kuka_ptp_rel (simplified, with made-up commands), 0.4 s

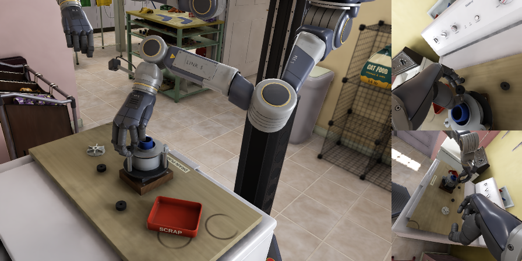R joints 68 93 -84 75 126 -84 -70, 480 -327 273, 0 0 -100, 22 98 0, 16, tips 17 25 107, 17 68 108, 6 43 74, -10 40 66, -22 39 60. L joints 4 64 -72 77 23 -99 85, 557 2 145, 0 0 -100, -91 -41 0, 25, tips 14 -25 124, 24 -66 125, 6 -65 126, -10 -43 56, -22 -42 51. Torso joints 724. Base. Camera 913 550 567, -64 -59 -49, -71 70 7

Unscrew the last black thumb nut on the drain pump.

R: PTP_REL {A1 -0.01, A2 -0.04, A3 0.00, A4 -0.24, A5 0.03, A6 -0.14, A7 -0.19}
L: PTP_REL {A1 16.26, A2 0.61, A3 -4.30, A4 7.20, A5 19.12, A6 27.76, A7 -46.45}
L: GRIP(28.2)
L: SET_thumb({thumb_x 0.1, thumb_y 0.1, thumb_z -0.4})
L: SET_index({index_x 0.0, index_y -1.3, index_z 0.0})
L: SET_middle({middle_x 0.0, middle_y -2.3, middle_z 0.0})
L: SET_ring({ring_x 0.1, ring_y 2.1, ring_z 5.1})
L: SET_little({little_x 0.1, little_y 1.7, little_z 5.0})
